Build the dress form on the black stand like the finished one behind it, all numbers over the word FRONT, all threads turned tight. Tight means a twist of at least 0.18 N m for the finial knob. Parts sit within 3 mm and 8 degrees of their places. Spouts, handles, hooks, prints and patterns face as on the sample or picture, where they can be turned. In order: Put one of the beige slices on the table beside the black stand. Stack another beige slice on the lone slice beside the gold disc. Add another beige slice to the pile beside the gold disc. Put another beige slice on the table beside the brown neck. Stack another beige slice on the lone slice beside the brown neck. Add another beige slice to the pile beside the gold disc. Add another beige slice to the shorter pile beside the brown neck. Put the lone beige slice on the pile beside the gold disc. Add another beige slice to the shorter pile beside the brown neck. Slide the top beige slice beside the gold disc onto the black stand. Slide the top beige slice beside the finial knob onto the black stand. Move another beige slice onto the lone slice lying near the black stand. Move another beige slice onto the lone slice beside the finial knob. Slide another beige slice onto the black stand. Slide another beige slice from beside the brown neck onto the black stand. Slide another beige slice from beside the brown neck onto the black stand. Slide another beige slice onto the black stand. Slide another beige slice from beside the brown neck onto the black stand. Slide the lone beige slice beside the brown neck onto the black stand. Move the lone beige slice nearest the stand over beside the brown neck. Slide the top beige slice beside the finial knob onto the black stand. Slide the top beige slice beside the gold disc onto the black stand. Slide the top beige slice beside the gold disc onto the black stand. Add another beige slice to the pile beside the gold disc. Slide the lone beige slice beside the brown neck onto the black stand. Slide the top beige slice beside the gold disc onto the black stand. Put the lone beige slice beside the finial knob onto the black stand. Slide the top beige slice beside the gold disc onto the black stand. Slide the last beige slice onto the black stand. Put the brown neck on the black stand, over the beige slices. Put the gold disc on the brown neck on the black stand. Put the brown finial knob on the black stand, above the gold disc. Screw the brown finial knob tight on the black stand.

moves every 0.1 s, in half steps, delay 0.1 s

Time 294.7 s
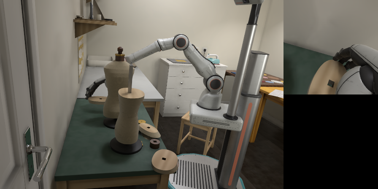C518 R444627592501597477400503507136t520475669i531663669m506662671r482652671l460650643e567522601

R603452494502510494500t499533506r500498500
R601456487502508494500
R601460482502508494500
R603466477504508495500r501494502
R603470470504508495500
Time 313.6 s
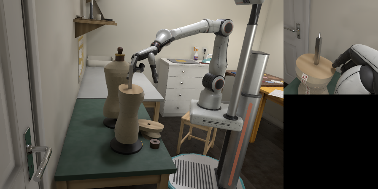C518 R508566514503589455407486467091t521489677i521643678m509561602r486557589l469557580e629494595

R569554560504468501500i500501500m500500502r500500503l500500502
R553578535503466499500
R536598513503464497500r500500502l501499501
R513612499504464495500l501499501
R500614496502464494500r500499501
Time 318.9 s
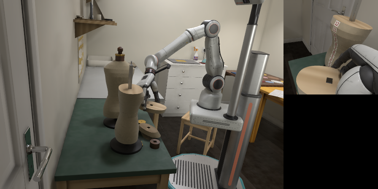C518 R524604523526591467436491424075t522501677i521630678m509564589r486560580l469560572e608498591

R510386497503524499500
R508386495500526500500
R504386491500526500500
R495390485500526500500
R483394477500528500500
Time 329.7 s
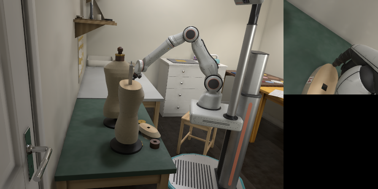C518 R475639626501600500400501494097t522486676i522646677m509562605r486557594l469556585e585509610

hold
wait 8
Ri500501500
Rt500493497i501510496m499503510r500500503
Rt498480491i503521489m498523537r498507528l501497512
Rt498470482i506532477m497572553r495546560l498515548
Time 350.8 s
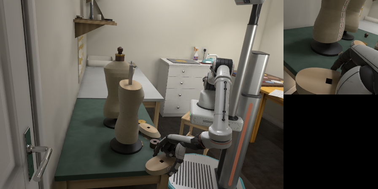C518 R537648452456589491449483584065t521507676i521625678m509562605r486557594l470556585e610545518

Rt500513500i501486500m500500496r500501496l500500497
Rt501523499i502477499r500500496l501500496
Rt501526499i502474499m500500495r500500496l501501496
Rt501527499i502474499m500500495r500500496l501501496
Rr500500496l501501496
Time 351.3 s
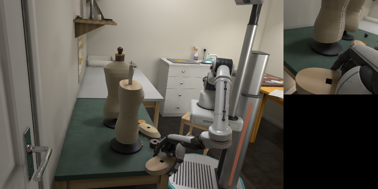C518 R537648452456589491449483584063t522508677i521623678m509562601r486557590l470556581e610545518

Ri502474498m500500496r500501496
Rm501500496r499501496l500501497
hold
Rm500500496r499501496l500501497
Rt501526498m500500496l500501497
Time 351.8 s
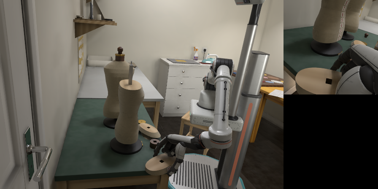C518 R537648452456589491449483584063t522508677i521623678m509562594r486558584l469558576e610545518

R499496502
R499480502m500501497r500502498l500501498
R497458501501498498500
R485428501500494496500
R469408503498490493500m500501500r500502499
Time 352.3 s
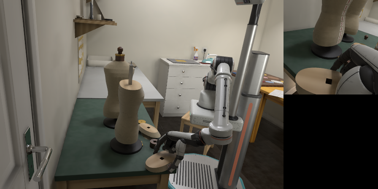C518 R537642452457590491448483584063t522508677i521623678m509563589r486560580l469559572e610543519

R456400505498484493500
R452402503500480494500
R454402504500478494500
R460400504498478493500
R468398505500478496500
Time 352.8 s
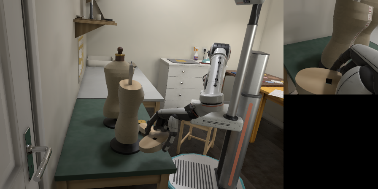C518 R527619452465592485435488575064t522508677i521623678m509564589r486561579l469559572e608527531

R474394505499478497500
R486392503498476499500
R492392505499476502500
R495394507499476502500
R496396509499476502500
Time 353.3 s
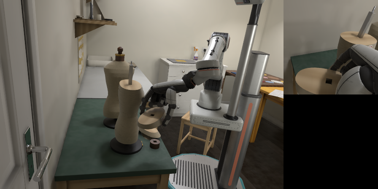C518 R521588452472593476419490557064t522508677i521623678m509564589r486561579l469559572e609514544

R494394515499476504500
R492396521499478504500
R487398529499478504500
R483400539497478501500
R478404547497478503500
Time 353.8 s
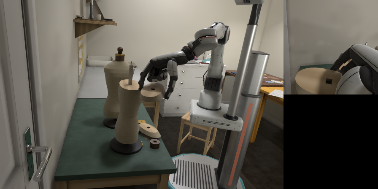C518 R519561457476592470408488538064t522508677i521623678m509564589r486561579l469559572e613505559

R475408550499480504500
R473412556499480504500
R467416558497480503500
R458426566496478505500
R450438571496478505500
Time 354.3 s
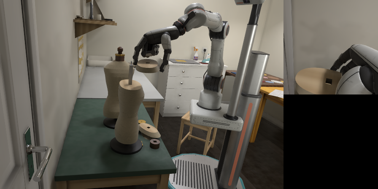C518 R511537470481591464403487519064t522508677i521623678m509564589r486561579l469559572e617498574

R440460576496478505500
R436480574496480505500
R445504563497486503500
R460520545497492501500
R479528522497496501500
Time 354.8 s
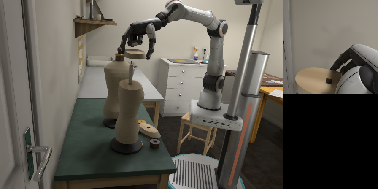C518 R497531487485590459401484502064t522508677i521623678m509564589r486561579l469559572e617496583

R495524509
R503512503
hold
hold
hold
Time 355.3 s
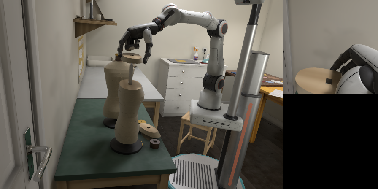C518 R494536489485589457401484500064t522508677i521623678m509564589r486561579l469559572e617496585

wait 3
R503498503
hold
R503496503
hold
hold
R502500501
R502506501
R502510501
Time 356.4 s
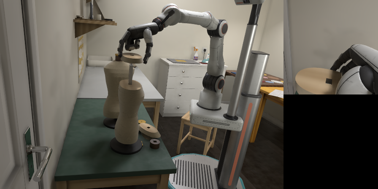C518 R494536489485589457401484500064t522508677i521623678m509564589r486561579l469559572e618496585

R501510503
R503508503
R503508503
R501508503
R501506503
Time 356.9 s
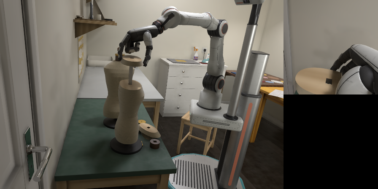C518 R494539489485589457401484500064t522508677i521623678m509564589r486561579l469559572e618496585

hold
hold
R502500501
R500504500502500501500
R499510502
R501512503
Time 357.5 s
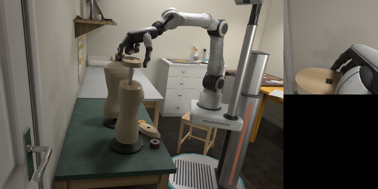C518 R494541489485590458401484500064t522508677i521623678m509564589r486561579l469559572e618496585

R503522503
R503534503
R501558503
R502576501
R502574501
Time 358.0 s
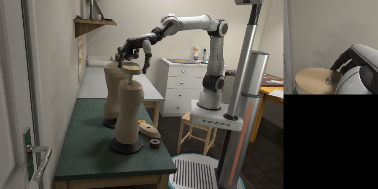C518 R494550489485590458401484500064t522508677i521623678m509564589r486561579l469559572e618496585

R503554503
R503534503
R501522503
R502510501
R501504503
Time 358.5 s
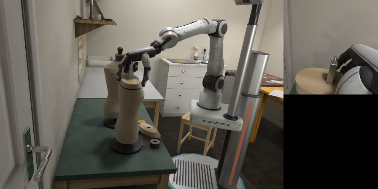C518 R494564489485590458401484500064t522508677i521623678m509564589r486561579l469559572e617496584

R501502503
hold
hold
R501502503497500501500t500513500i501487500
Rt499500500i500499500
R501500503497498501500t500499500i500501500
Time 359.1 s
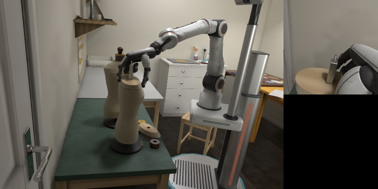C518 R494564489485589457401484500064t522508677i522623678m509564589r486561579l469559572e617496584

R501500503497498501500t500499500i500501500
R501498503496500500500t500499500i500502500
R500494504t500498500i500502500
R504476508t500492500i500509500m500499506r500497504l501498504
R509458516499498502500m500499508r500496505
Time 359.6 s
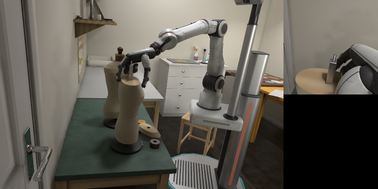C518 R494564490486588455401484500069t522505677i521626678m509564589r486561579l469559572e617496585

R530450541499492502500t499495500i500506500m500500508r500497510l501497508
R551460564500488500500t499500500i500501500m500500508l500499505
R567474578500484500500m500499507r500499505
R574492581502482501500m500499506r500500503l500500502
R575508579502480501500r500500503l501500502
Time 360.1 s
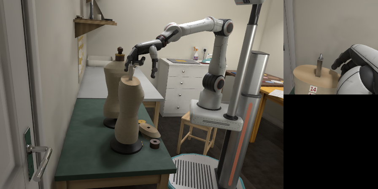C518 R506555504489588453402482491078t521499677i521634678m509562603r486557590l469556580e630494594

R574522577502478501500r500500503l501500502
R559546565503478499500m500500501l501500502
R543570550503476497500l500500502
R524592533504476495500
R509602521503476497500l500499502
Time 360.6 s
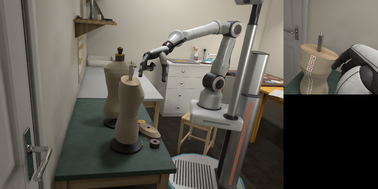C518 R522567520497588453406482471078t521499677i521634678m509562605r486557593l470556583e647496602

R502610511503476497500
R498612510501478498500
R499610508500480500500
R501610509500480500500
R502608507499480502500
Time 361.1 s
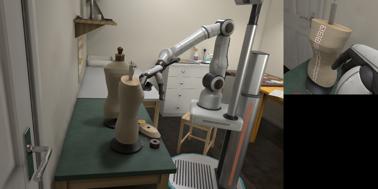C518 R523596523508589455414483452078t521499677i521634678m509562605r486557593l469555585e632494596

R502610507499480504500
R502610505499482504500
R504606506498484506500
R504592506498488506500
R502572505499492504500
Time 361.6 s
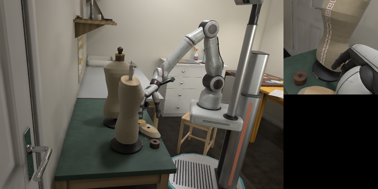C518 R523625524513589456424480438078t521499677i521634678m509562605r486557593l469555585e606498590

R503550503
R504532501
R504514501500500500500
hold
R501498503
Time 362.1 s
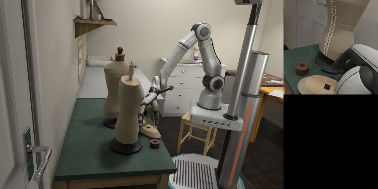C518 R524635524514588455426479436078t521499677i521634678m509562605r486557593l469555585e594503588

hold
Rt500502500i500498500
R501508498t500505500i500495500
R501520498t500505500i500495500
R501526498t500505500i500495500
R500524500t500505500i500495500
R500516500t500501500i500499500
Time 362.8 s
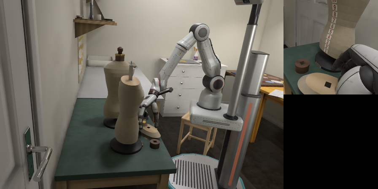C518 R523639523514589456426480436070t521504677i521628678m509562605r486557593l469555585e591505588

R502510501t500508500i500492500m500500498r500500499l501501498
Rt500501500i500499500m499500500r500500501l501500500
Rt500510500i500490500m500500498r500500499l501500498
Rt500499500i500502500m500500501r500500501l500500501
hold
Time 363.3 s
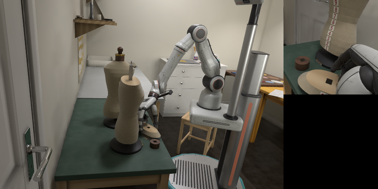C518 R523642523514589456426480436060t521510677i521622678m509562605r486557593l470555584e588506587

hold
Rt500502500i500498500
Rt500508500i500491500
Rt500512500i500488500
Rt500512500i500488500
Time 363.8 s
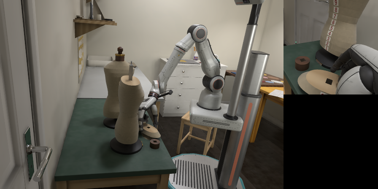C518 R523642523514589456426480436057t521513677i521620678m509562605r486557594l470556585e588506587

Rt500501500i500498500
Rt501509499i501490499m500500497r500501497l500500498
Rt501519498i502481498m500499495r500500496l501500496
Rt501524497i502476497r500500496
Rm500500495r500500496l501501496
Rt501526497i502475497m500500495r499500496l501501496
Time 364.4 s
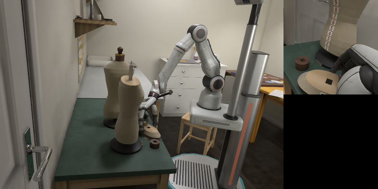C518 R523642523514589456426480436049t522517677i522614678m509562601r486557591l470556582e588506587

Rr499500496
Rm500500496r500501496l500501497
Rm500500496r500501496l500501497
hold
Rm500501496r500501496l500501497
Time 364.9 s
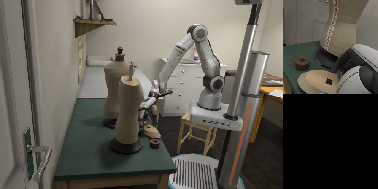C518 R523642523514589456426480436049t521518677i521614678m509562595r486557585l470557577e588506587

hold
R501484503
R501464503m500502498r499502499l500501499
R500432500500502500500
R501408498500504500500
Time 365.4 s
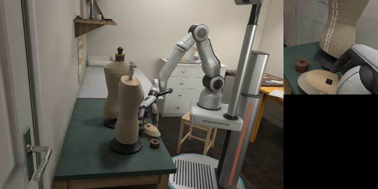C518 R523639523514589455426479436050t521518677i521614678m509563590r486559580l469559573e591505588

R501394496501506498500r500502499
R501392496501508498500
R501394496501510498500
R501394496501510498500
R502394494501510498500
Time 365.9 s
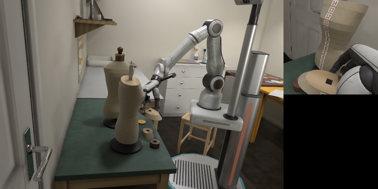C518 R523613522511589455421480442050t521518677i521614678m509564589r486561579l469559573e614496592

R502394494501510498500
R502394494498510499500
R501396492498510499500
R498394489498512499500
R496396488500512500500
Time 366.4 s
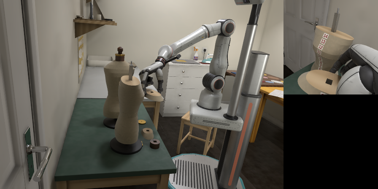C518 R523584520507589454415481450050t521518677i521614678m509564589r486561579l469559573e634494596

R492398482500512500500
R485400477498512499500
R477404470498514499500
R472406466499514502500
R467408462499514502500
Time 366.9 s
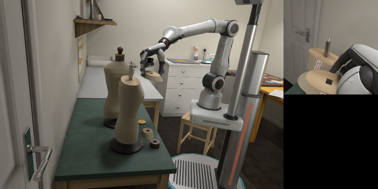C518 R520560515502588453411481459050t521518677i521614678m509564589r486561579l469559573e640495599

R464412459497514501500
R459420455497514503500
R454426451499516504500
R444442443499516502500
R438462438499516502500
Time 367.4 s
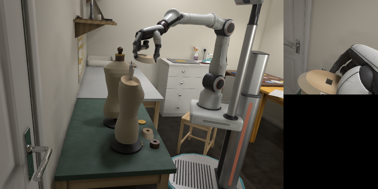C518 R508535502494588454406480473050t521518677i521614678m509564589r486561579l469559573e631494595

R443492447499514502500
R457512460501512503500
R478522479
R494522493t503525497
R501516503
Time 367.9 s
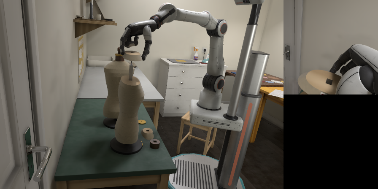C518 R494533489489589456403480483050t521518677i521614678m509564589r486561579l469559573e617496586

hold
hold
hold
R503500503
R503504503
R501508503
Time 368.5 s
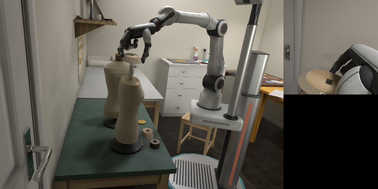C518 R494536489489589456404479484050t522518677i521614678m509564589r486561579l469559573e617496586

R501510503
R501510503
R501508503
R501508503
R501508503
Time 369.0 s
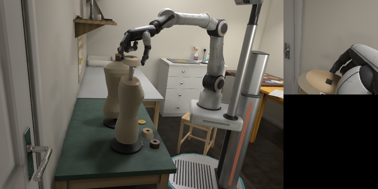C518 R494539489489589456404479484050t522518677i521614678m509564589r486561579l469559573e618496586

hold
hold
hold
R502502501t501526496
R502506501
R501510503
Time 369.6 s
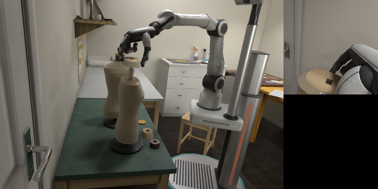C518 R494540489489589456404479484050t522518677i521614678m509564589r486561579l469559573e618496586

R503512503
R503518503
R502524501
R501544503
R501560503
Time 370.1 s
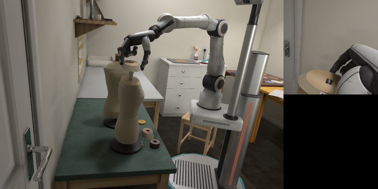C518 R494545489489589456404479484050t522518677i521614678m509564589r486561579l469559573e618496586

R501556503
R501540503
R503524503
R501514503
R502508501
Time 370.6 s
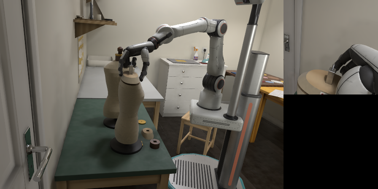C518 R494557490489589456404480483050t522518677i521614678m509564589r486561579l469559573e617496586

R502504501t500525497i502474496
hold
R501500503
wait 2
Rt500513499i501487499
R501500503497500501500t499500500i500499500
R501500503496498500500t500499500i500501500
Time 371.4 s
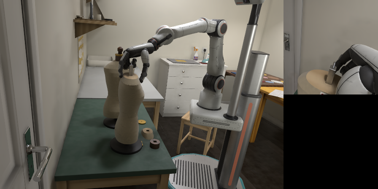C518 R494559489489589456403480483050t522518677i521614678m509564589r486561579l469559573e617496586

Rt500499500i500502500
R500498504496500499500t500498500i500502500
R500494504t500498500i500502500
R502476507497500501500t500492500i500508500m500498506r500497504l501498503
R506458517t500492500m500497510r500496505l500498504
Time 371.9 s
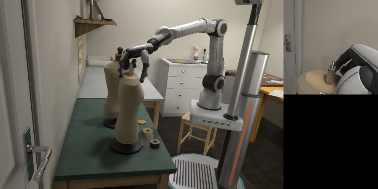C518 R494559490490588453403480483055t522515677i521618678m509564589r486561579l469559573e617496586

R517452547497500501500m500498512r500497509l501497508
R525460576496500500500t500498500m500500509r500499506l500499505
R531480595495502502500m500500506l501500504
R533502600495502502500m500500504r500500503l501500502
R537522595496502500500r500500503l501500502
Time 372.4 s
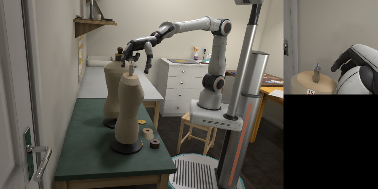C518 R498550504488586450404478485065t522507677i521625678m509562603r486557589l469556580e628495594

R544536589496502500500r500500503l500500502
R546558566498500499500r500500503l500500502
R547578545499498497500
R542594524500498496500l501499501
R537600514500498494500l501499501
